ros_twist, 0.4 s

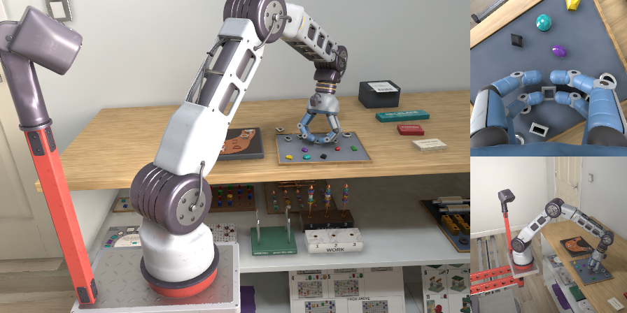R 716 -377 16, -29 18 -94, 53 85 0, 10, tips 18 -16 129, 18 10 128, -18 17 131, -18 -16 131. Base. Camera -352 -149 518, 89 2 -45, -1 -100 -5

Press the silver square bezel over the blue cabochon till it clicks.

twist: {linear: {x: 0.003, y: 0.028, z: 0.048}, angular: {x: 0.00, y: 0.00, z: -0.07}}
gripper: {position: 0.000}
thumb: {thumb_x: 0.000, thumb_y: 0.005, thumb_z: -0.002}
index: {index_x: 0.000, index_y: -0.007, index_z: -0.004}
middle: {middle_x: 0.000, middle_y: -0.006, middle_z: -0.004}
ring: {ring_x: 0.000, ring_y: 0.008, ring_z: -0.004}
cmd_vel: {linear: {x: 0.000, y: 0.000}, angular: {z: 0.000}}
